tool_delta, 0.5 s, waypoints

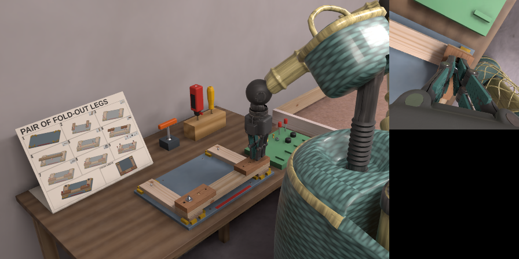R 182 769 1284, 0 100 -1, 77 0 -64, 9. Camera 862, -2 46 89, 100 5 0

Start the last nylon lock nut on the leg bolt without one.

R500499493500500500511
